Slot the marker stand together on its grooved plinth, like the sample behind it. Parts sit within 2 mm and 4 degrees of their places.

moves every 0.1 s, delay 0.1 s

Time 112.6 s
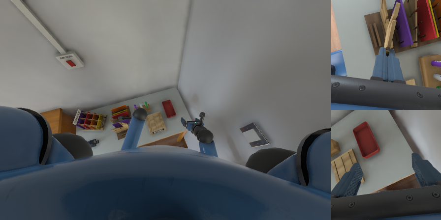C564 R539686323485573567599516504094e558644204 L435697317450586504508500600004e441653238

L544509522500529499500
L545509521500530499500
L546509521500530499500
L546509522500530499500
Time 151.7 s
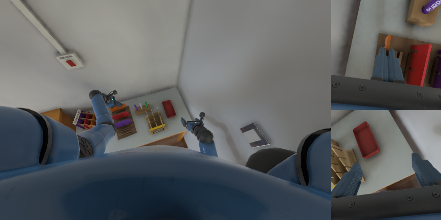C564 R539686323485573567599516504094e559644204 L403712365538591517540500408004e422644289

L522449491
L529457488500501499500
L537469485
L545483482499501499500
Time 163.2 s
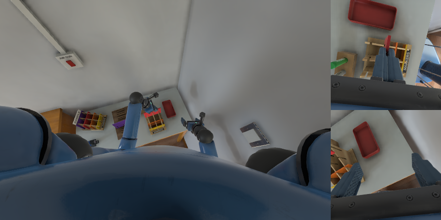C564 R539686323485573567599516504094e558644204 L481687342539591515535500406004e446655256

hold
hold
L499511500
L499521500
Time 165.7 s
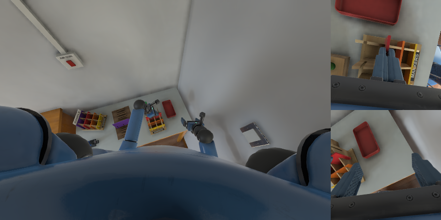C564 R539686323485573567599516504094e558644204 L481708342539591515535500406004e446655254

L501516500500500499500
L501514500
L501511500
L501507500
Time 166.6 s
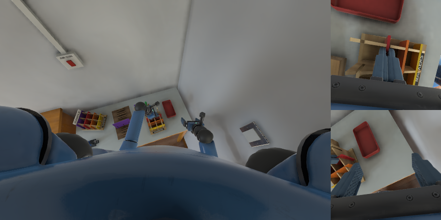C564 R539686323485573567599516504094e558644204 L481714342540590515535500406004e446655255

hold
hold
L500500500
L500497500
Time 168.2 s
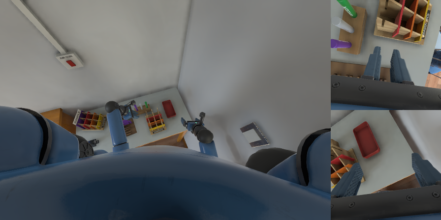C564 R539686323485573567599516504094e558644204 L441698334540590516537500407022e446655250

L447511490499499501500
L455512491499499501500
L468511494
L481508497
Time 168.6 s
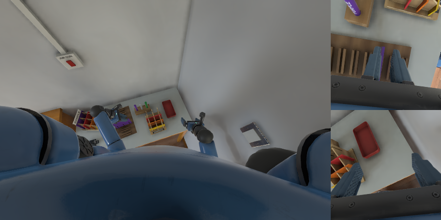C564 R539686323485573567599516504094e559644204 L420703329540590516539500408022e444655254

L492504498
L498502499
hold
L500500500
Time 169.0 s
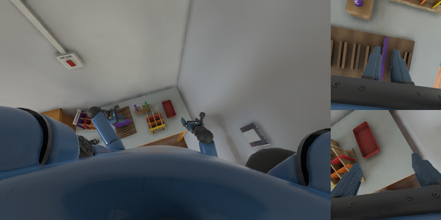C564 R539686323485573567599516504094e558644204 L417705329539591516539500408022e443655256

L500501500
L500507500500499500500
L500513500
L500514500
L500511500
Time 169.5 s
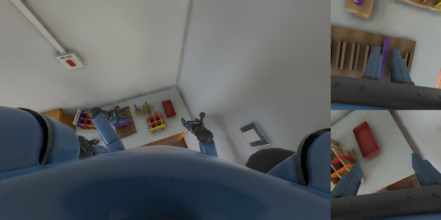C564 R539686323485573567599516504094e558644204 L417708329539591517540500408022e443655256

L500506500
hold
hold
L500499500500500500478
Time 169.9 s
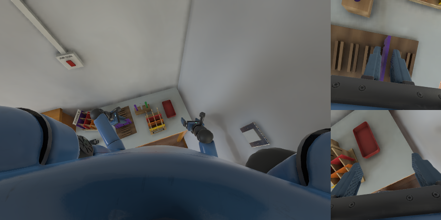C564 R539686323485573567599516504094e558644204 L417711329539591517540500408022e443655256

hold
hold
hold
hold
hold
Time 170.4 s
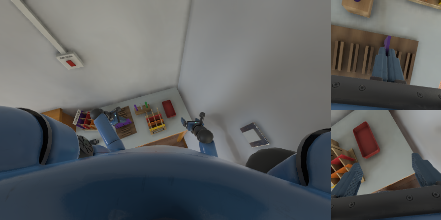C564 R539686323485573567599516504094e558644204 L417711329539591517540500408004e443655256

hold
hold
L500490499
L502477500
L511465505503500501500
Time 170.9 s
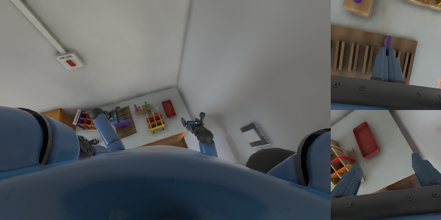C564 R539686323485573567599516504094e558644204 L417708329539591517540500408004e443655256

L522456509506501502500
L532454513508501502500
L539456515508501500500
L544462517506501499500
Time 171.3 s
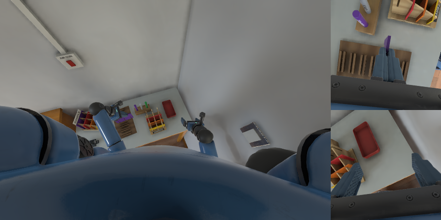C564 R539686323485573567599516504094e558644204 L428689333536590525539510408004e445655252

L547469518504501498500
L551481519502502497500
L555490520500502497500
L558494520498502497500
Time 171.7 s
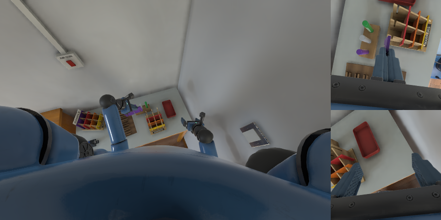C564 R539686323485573567599516504094e559644204 L449678341538588528537513408004e446655252

L557496519496501498500
L550501517493501499500
L542506514492501500500
L528509509493501501500
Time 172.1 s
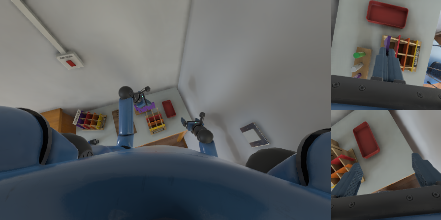C564 R539686323485573567599516504094e558644204 L472677349540589520536505407004e445654261

L516509505496500501500
L506506502498500500500
hold
hold
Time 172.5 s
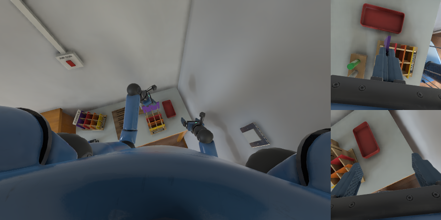C564 R539686323485573567599516504094e558644204 L478680351540591515535500406004e447653267

hold
L500504500
L500508500
L500509500
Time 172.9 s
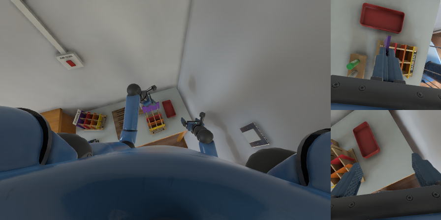C564 R539686323485573567599516504094e558644204 L478682351540591515535500406004e447653267

L499509500
L499512499
L500516499
L500521499
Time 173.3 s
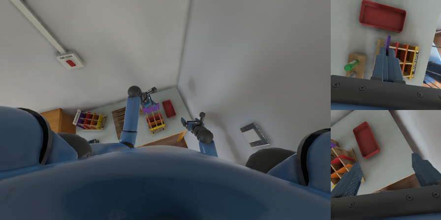C564 R539686323485573567599516504094e558644204 L478686351540591515535500406004e447654266

L500522500
L500515500
hold
hold
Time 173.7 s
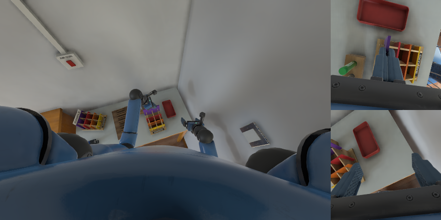C564 R539686323485573567599516504094e558644204 L478693351540591515535500406004e446654264

hold
L501505499
L501510499
L500512500500499500500
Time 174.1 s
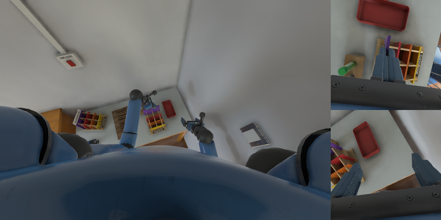C564 R539686323485573567599516504094e558644204 L478694351539591515535500406004e447654264

L500512500
L500509499
hold
L500504499
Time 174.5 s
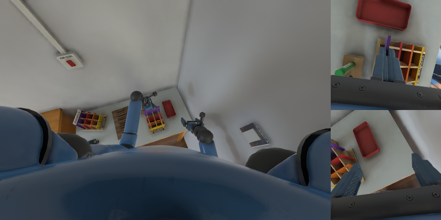C564 R539686323485573567599516504094e558644204 L478697351539591515536501407004e446654263

hold
L500504500
L500513500
L500523500
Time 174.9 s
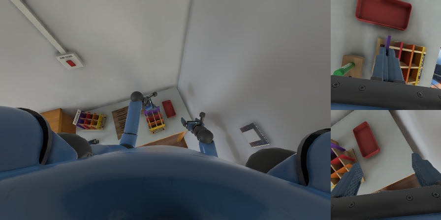C564 R539686323485573567599516504094e558644204 L478698351540591515536500407004e446654263

L501525499500500500500
L500522499
L500518499
L500514500
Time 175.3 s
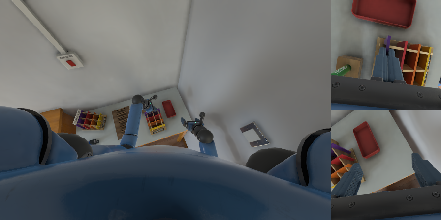C564 R539686323485573567599516504094e558644204 L478707351540590516535501406004e446654263

L501509499500500500500
L500506499
hold
hold
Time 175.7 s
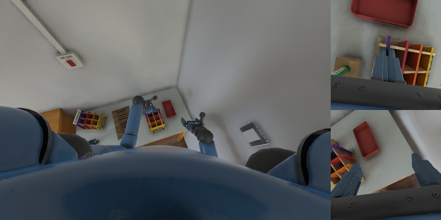C564 R539686323485573567599516504094e558644205 L478709352540590516535501406004e446654263

L500504499499500500510
L500501499499500500509
hold
hold
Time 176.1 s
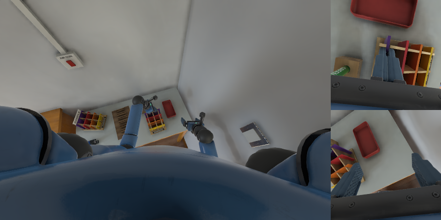C564 R539686323485573567599516504094e558644204 L478709351540590515535500406006e446654262

hold
L500497500
L500490500
L499481500500500500540
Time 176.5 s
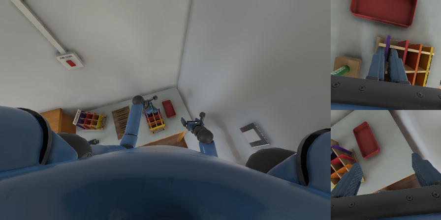C564 R539685323485573567599516504094e558644204 L478708351540590515535500406013e446654262

L495469498500500500540
L490459495500500500540
L486454492500500500540
L482455491500500500540
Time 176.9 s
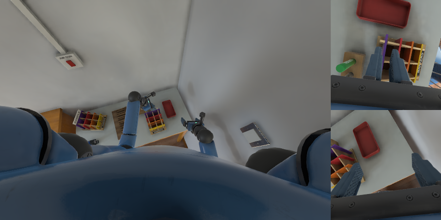C564 R539686323485573567599516504094e558644204 L475693349540590516536500407025e446654262

L482460491499501500540
L485465493499501500540
L490475495499500501533
L494486497
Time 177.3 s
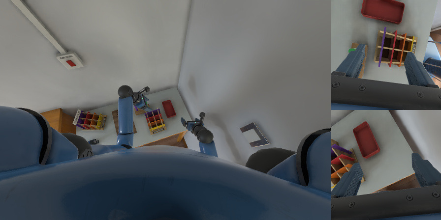C564 R539686323485573567599516504094e558644204 L468676346540591515535500406083e445654263

L497493499500500500500
hold
hold
hold
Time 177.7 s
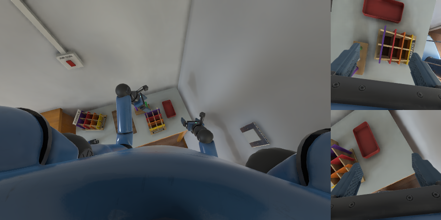C564 R539686323485573567599516504094e558644204 L467674345539591515535500407094e445654264

hold
hold
hold
hold
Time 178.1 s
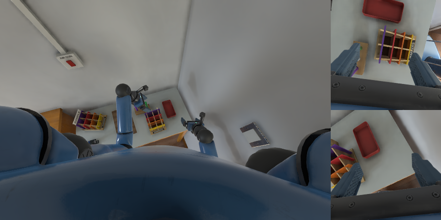C564 R539686323485573567599516504094e558644204 L467674345539591515535500406094e445654264

hold
hold
hold
hold
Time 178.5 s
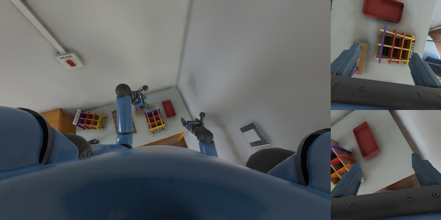C564 R539686323485573567599516504094e558644204 L467674345539591515535500406094e445654264

done
